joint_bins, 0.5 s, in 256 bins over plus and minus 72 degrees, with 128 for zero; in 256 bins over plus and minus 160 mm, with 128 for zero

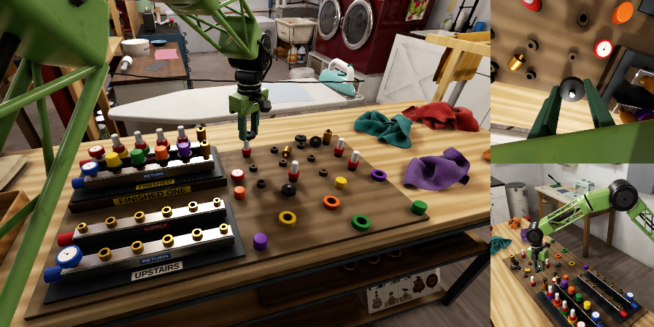R joints 9 42 78 1 59 -66, 967 -134 976, 0 1 -100, -84 54 1, 39. Torso joints 552. Base. Camera 302 -268 1367, 79 17 -59, 21 -98 0

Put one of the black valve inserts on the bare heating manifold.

125 112 160 128 111 131 73 128 128 128 128
